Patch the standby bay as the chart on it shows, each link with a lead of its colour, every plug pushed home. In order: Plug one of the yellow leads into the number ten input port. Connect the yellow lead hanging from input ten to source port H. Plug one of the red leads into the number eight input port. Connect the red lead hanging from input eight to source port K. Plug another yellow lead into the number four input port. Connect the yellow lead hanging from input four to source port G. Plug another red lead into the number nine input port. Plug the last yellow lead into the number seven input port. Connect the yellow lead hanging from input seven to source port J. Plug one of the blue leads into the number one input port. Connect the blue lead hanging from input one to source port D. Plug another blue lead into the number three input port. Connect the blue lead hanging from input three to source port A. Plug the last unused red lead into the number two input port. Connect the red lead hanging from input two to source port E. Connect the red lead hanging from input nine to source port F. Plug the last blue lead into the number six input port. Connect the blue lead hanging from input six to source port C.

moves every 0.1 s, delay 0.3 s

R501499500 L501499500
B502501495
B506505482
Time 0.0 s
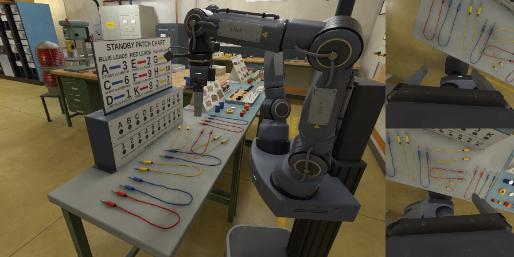C526 R522542498500600500508500600110e595505514 L508553400500600500508500600110e578504366

B511510466
B515515451
B519517440
L501500499 B522519433
R501500500 B523519432
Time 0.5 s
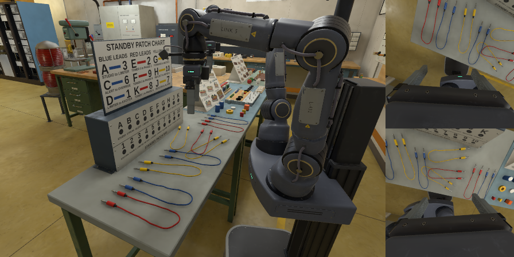C526 R523542503500600500517500599110e598505512 L501553407500600500517500599110e567504366

B520517437
B517515445
B513512458
B508507476
hold
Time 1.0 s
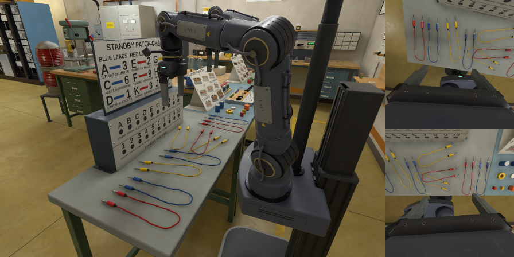C526 R529543514500600500540500592110e604505506 L485553426501600500540500592110e540504371

hold
hold
hold
hold
R495511501501504501490
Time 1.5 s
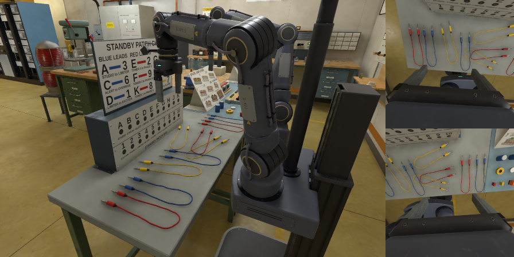C526 R531542516500600500544500590110e605505504 L483553430500600500544500590110e535504373

R488524503502509503471
R481536506503514505500
R477544508504519507460
R475547508505523507460
R474549509506525507460
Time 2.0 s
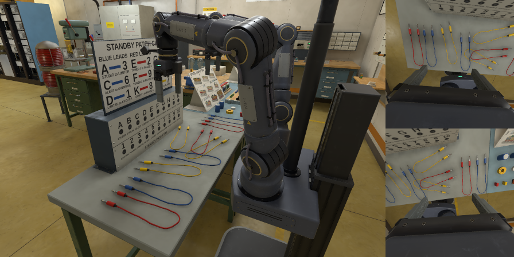C526 R526552518497600503554499584110e604505505 L483553430500600500544500590110e535504373

R475547509508525507461
R476548509509527507460
R476548509509528506472
R477549510510527505500
R478549509510526504500
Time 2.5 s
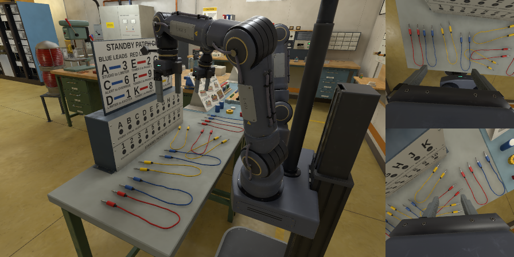C526 R512578523490598519586499551040e595506506 L483553430500600500544500590110e535504373

R479548509510525503500
R481550509509525502500
R484548507508522502500
R490540505507516501500
R494531504505511500500
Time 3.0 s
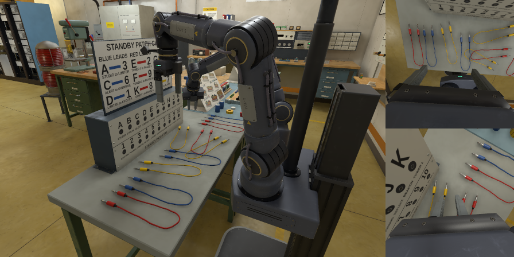C526 R500605528499592538600499505026e569512503 L483553430500600500544500590110e535504373

R497520502503506501500
R499512501501503500500
R500506500
hold
hold
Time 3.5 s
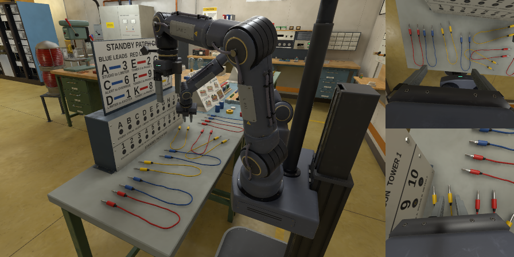C526 R497620530507589545599500486026e554519500 L483553430500600500544500590110e535504373

R501500500
hold
hold
hold
hold
R501498500
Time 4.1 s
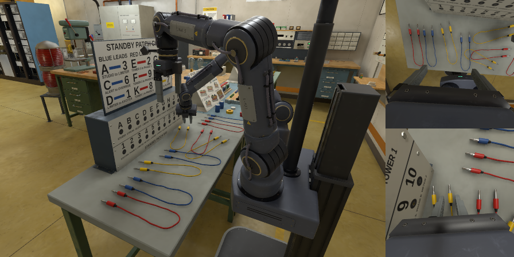C526 R497621530507589545599499486026e554520500 L483553430500600500544500590110e535504373

R502498500
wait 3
R501506500
R501513500501500501500
R501517500501499501500
R501518500
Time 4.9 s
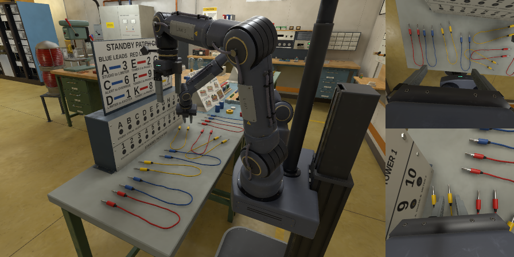C526 R497621531507589545599500486026e554520500 L483553430500600500544500590110e535504373

R502516500
R502514500
R501507500
R501502500
hold
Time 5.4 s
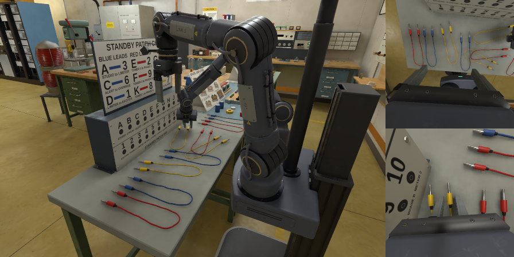C526 R497630531506589545599500487026e549523500 L483553430500600500544500590110e535504373

R501499499500499500474
hold
hold
hold
hold
hold
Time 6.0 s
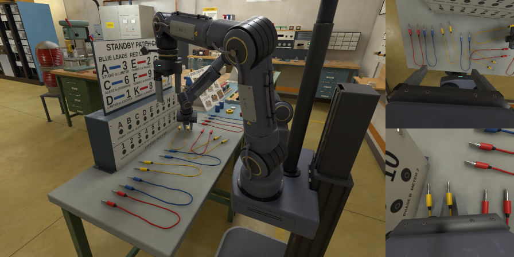C526 R497632531505589545599500488024e549523500 L483553430500600500544500590110e535504373

hold
hold
R503487499
R505473498500498500500
R507458497500492500500e530479504
R508450496500488500500e538476506
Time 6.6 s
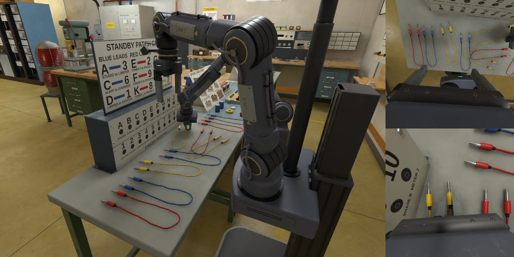C526 R497630531505589546599500488012e550522499 L483553430501600500544500590110e535504373

R508446496500487500500 L502499500
R508446497500488500500
R509446498500488500500
R509445498500487499500
R508446498501487499500
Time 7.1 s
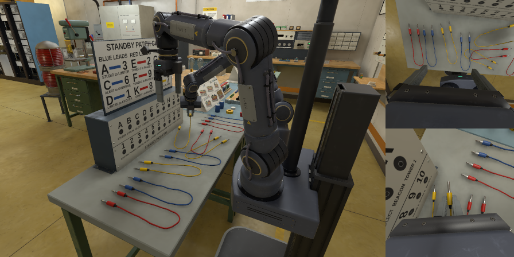C526 R501604529496589545600501507012e570510501 L483553430501600500544500590110e535504373

R508445498502487500500
R508444499504487501500
R508444499506487502500
R508443500509487504500
R507445499510487505500
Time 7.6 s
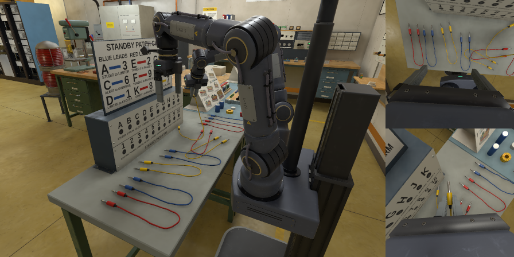C526 R505575528485588546595500531012e590505502 L483553430501600500544500590110e535504373

R507447498510487505500
R507450498509487505500
R507450497509486506500
R507450496509486506500
R507447496510488507500
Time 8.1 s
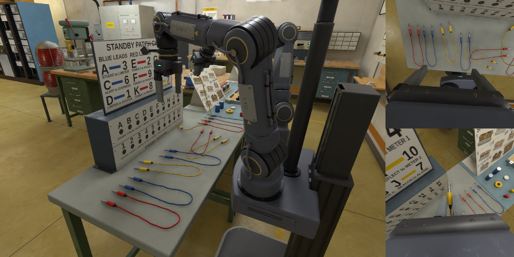C526 R508546527465577553584500554012e607504502 L483553430501600500544500590110e535504373

R508445496509491508500
R509444496509495509500
R510443495508499508500
R511443495508500507500
R511445495507500506500
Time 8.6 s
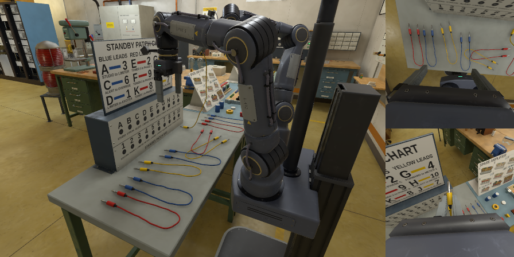C526 R512517525445562557572500569012e618506503 L483553430500600500544500590110e535504373

R511446495505500505500
R511447494503501504500
R509459495
R507471497
R504484498
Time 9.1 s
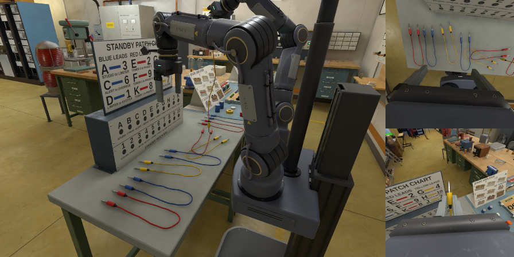C526 R518488523440550562572500569012e614505502 L483553430500600500544500590110e535504373

R502495499
hold
hold
hold
hold
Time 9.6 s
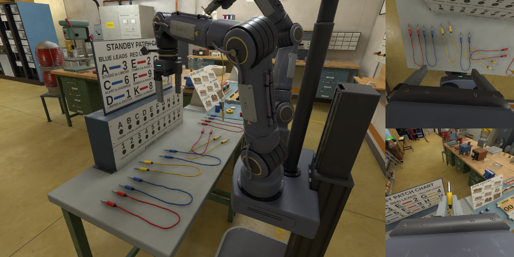C526 R519480522440549563572500569012e610504501 L483553430500600500544500590110e535504373

hold
hold
hold
hold
hold
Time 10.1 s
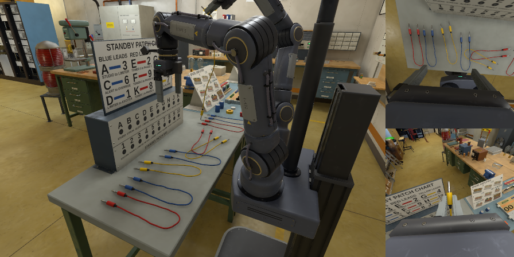C526 R519480522440549563572500569012e610504501 L483553430500600500544500590110e535504373

hold
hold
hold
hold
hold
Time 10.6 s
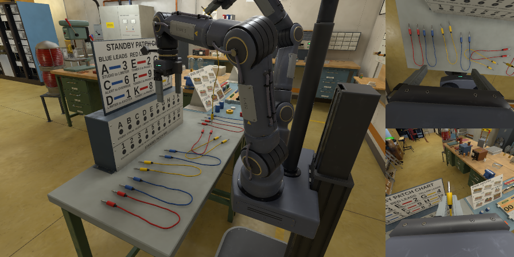C526 R519480522440549563572500569012e610504501 L483553430500600500544500590110e535504373

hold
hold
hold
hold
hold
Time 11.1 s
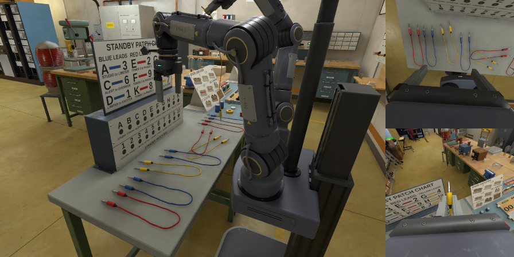C526 R519480522440549563572500569012e610504501 L483553430500600500544500590110e535504373

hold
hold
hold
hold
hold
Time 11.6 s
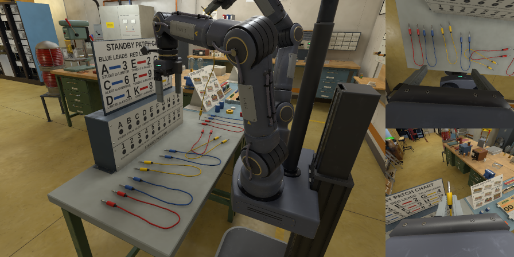C526 R519480522440549563572500569012e610504501 L483553430500600500544500590110e535504373

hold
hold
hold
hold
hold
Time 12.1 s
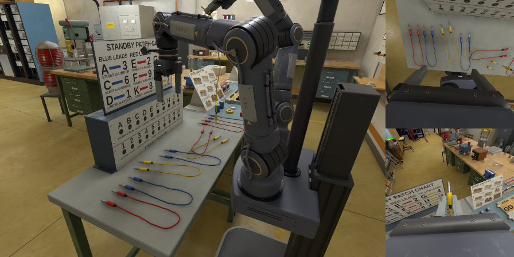C526 R519480522440549563572500569012e610504501 L483553430500600500544500590110e535504373

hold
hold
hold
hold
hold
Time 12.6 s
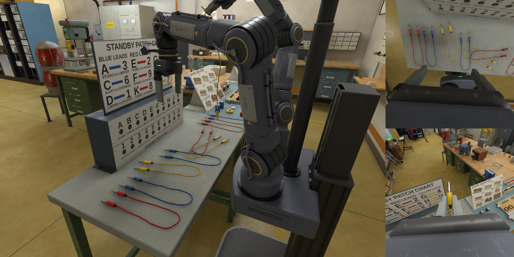C526 R519480522440549563572500569012e610504501 L483553430500600500544500590110e535504373

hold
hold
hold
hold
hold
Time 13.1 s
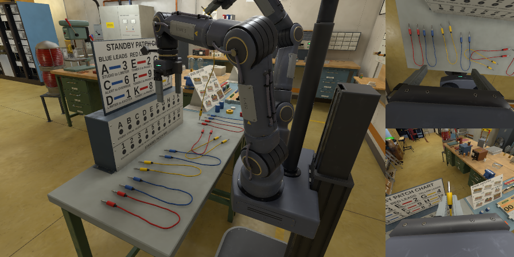C526 R519480522440549563572500569012e610504501 L483553430500600500544500590110e535504373

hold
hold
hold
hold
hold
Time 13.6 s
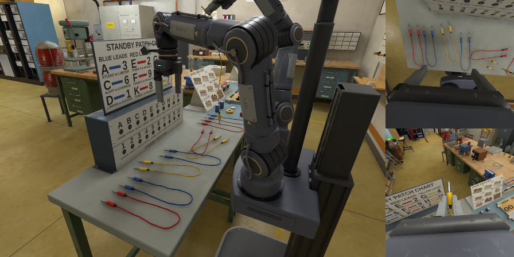C526 R519480522440549563572500569012e610504501 L483553430500600500544500590110e535504373

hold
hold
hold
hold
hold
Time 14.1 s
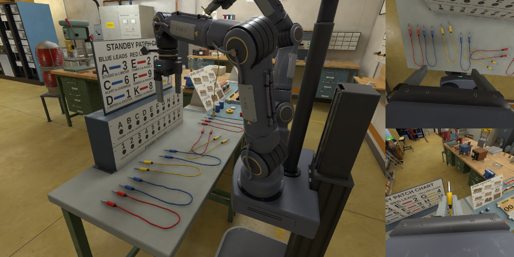C526 R519480522440549563572500569012e610504501 L483553430500600500544500590110e535504373

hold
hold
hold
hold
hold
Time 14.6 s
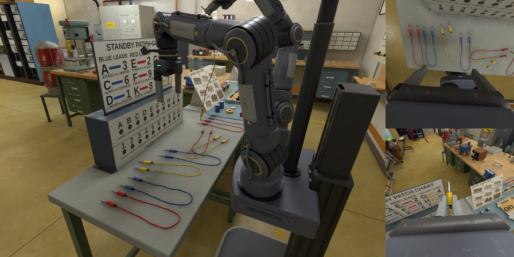C526 R519480522440549563572500569012e610504501 L483553430500600500544500590110e535504373

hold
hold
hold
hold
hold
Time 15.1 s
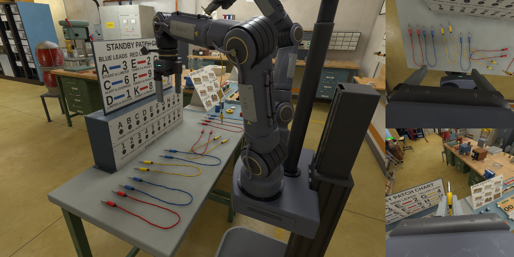C526 R519480522440549563572500569012e610504501 L483553430500600500544500590110e535504373

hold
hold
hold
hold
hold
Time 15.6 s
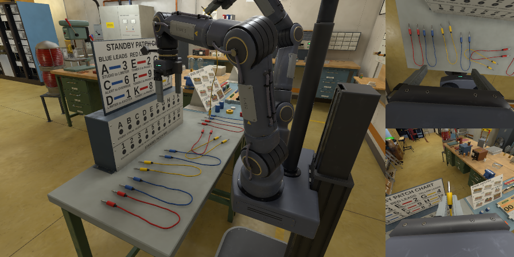C526 R519480522440549563572500569012e610504501 L483553430500600500544500590110e535504373

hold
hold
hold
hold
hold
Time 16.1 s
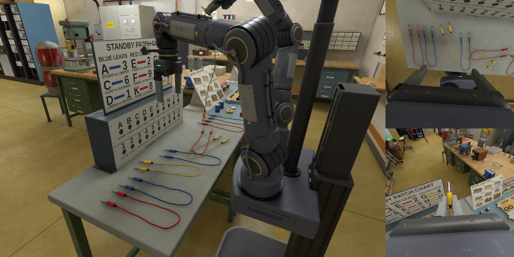C526 R519480522440549563572500569012e610504501 L483553430500600500544500590110e535504373

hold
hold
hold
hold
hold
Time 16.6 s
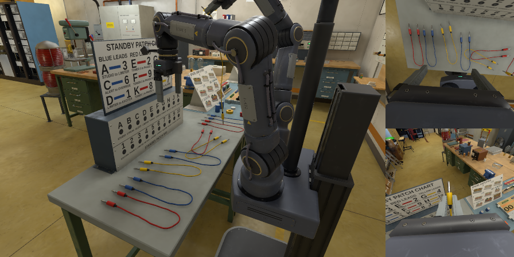C526 R519480522440549563572500569012e610504501 L483553430500600500544500590110e535504373

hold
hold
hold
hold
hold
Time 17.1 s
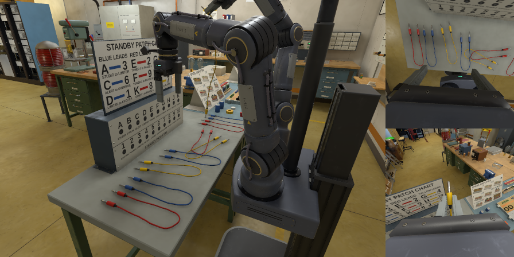C526 R519480522440549563572500569012e610504501 L483553430500600500544500590110e535504373

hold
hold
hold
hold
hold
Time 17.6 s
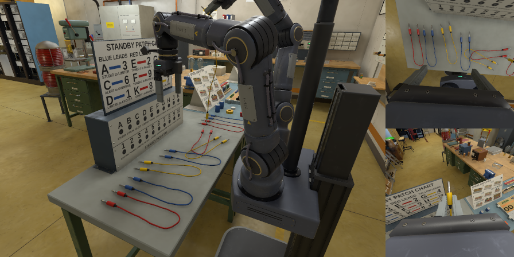C526 R519480522440549563572500569012e610504501 L483553430500600500544500590110e535504373

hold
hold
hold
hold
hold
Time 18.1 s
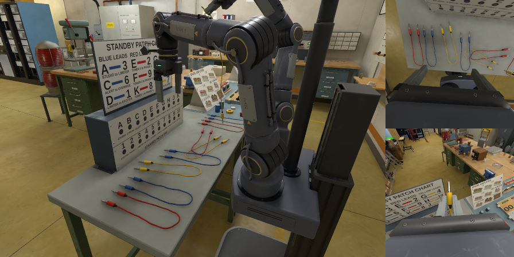C526 R519480522440549563572500569012e610504501 L483553430500600500544500590110e535504373

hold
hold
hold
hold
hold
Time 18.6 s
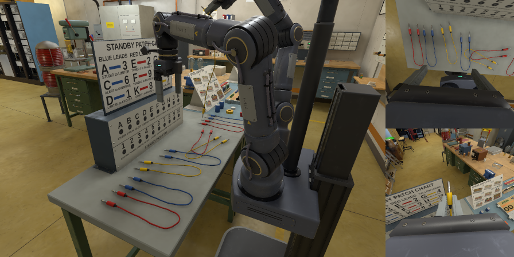C526 R519480522440549563572500569012e610504501 L483553430500600500544500590110e535504373

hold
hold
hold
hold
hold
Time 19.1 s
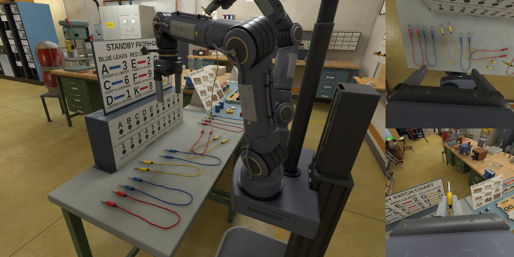C526 R519480522440549563572500569012e610504501 L483553430500600500544500590110e535504373

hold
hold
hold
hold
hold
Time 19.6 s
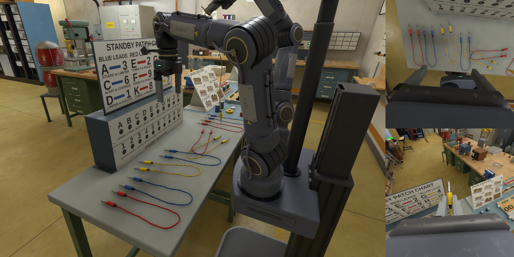C526 R519480522440549563572500569012e610504501 L483553430500600500544500590110e535504373

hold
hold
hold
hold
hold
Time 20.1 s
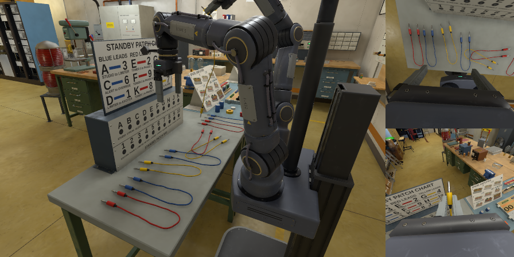C526 R519480522440549563572500569012e610504501 L483553430500600500544500590110e535504373

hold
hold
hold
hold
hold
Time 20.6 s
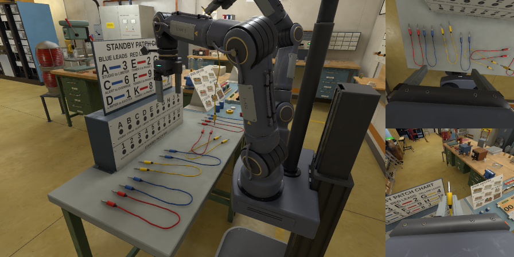C526 R519480522440549563572500569012e610504501 L483553430500600500544500590110e535504373

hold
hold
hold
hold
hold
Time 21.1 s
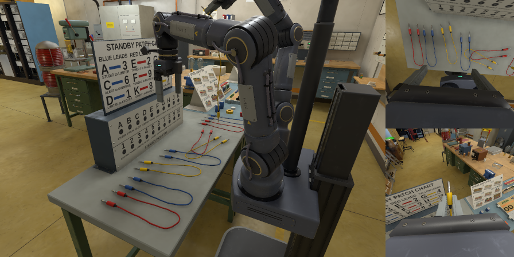C526 R519480522440549563572500569012e610504501 L483553430500600500544500590110e535504373

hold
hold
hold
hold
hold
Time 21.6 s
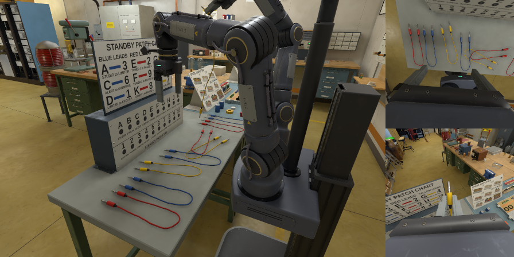C526 R519480522440549563572500569012e610504501 L483553430500600500544500590110e535504373

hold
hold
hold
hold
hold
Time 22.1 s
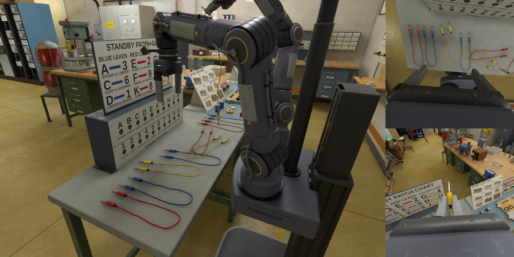C526 R519480522440549563572500569012e610504501 L483553430500600500544500590110e535504373

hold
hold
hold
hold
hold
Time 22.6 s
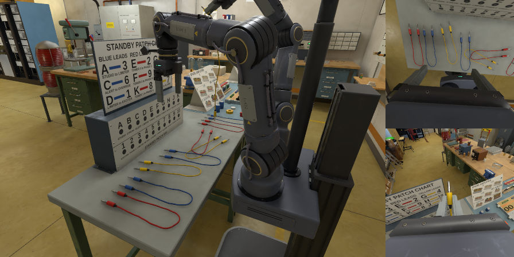C526 R519480522440549563572500569012e610504501 L483553430500600500544500590110e535504373

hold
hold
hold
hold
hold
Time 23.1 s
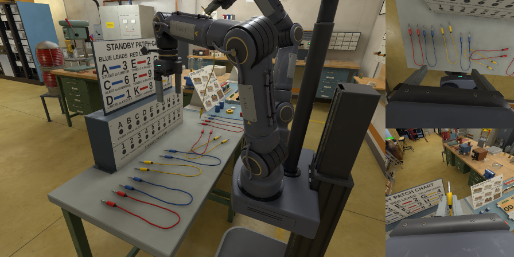C526 R519480522440549563572500569012e610504501 L483553430500600500544500590110e535504373

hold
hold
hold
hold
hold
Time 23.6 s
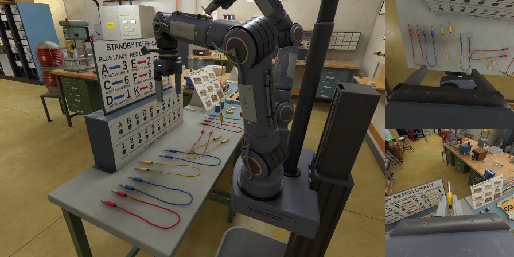C526 R519480522440549563572500569012e610504501 L483553430500600500544500590110e535504373

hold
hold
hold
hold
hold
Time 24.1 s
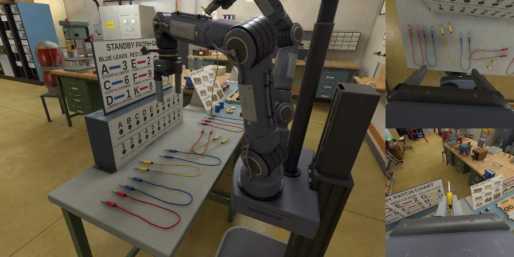C526 R519480522440549563572500569012e610504501 L483553430500600500544500590110e535504373

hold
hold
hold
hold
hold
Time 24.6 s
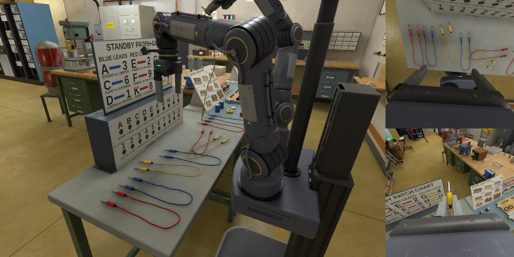C526 R519480522440549563572500569012e610504501 L483553430500600500544500590110e535504373

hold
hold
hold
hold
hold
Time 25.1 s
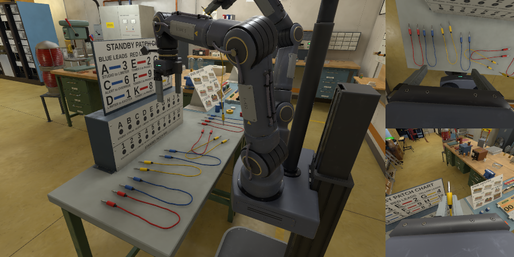C526 R519480522440549563572500569012e610504501 L483553430500600500544500590110e535504373

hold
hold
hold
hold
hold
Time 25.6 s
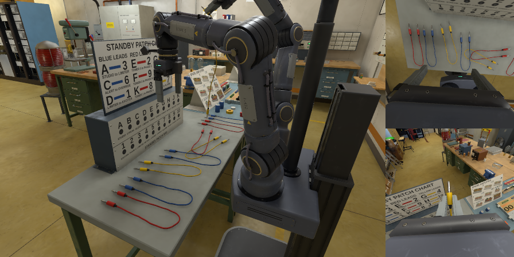C526 R519480522440549563572500569012e610504501 L483553430500600500544500590110e535504373

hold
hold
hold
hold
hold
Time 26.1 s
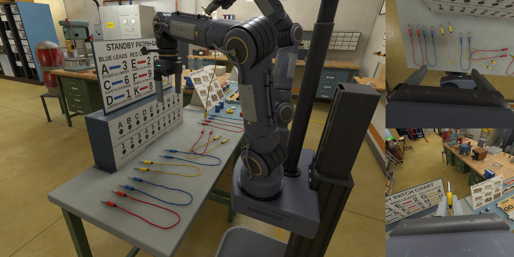C526 R519480522440549563572500569012e610504501 L483553430500600500544500590110e535504373

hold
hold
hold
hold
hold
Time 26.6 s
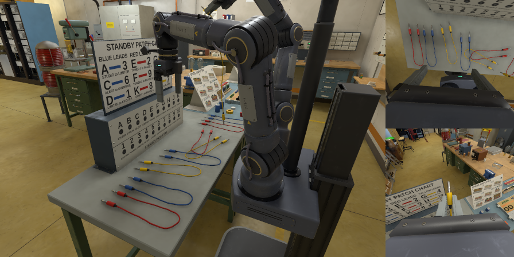C526 R519480522440549563572500569012e610504501 L483553430500600500544500590110e535504373

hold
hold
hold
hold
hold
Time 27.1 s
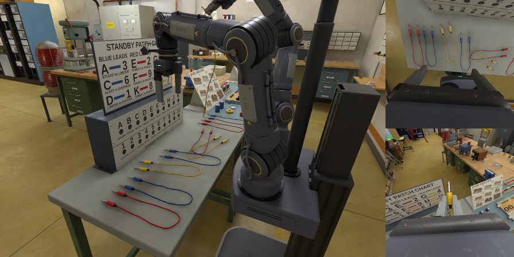C526 R519480522440549563572500569012e610504501 L483553430500600500544500590110e535504373

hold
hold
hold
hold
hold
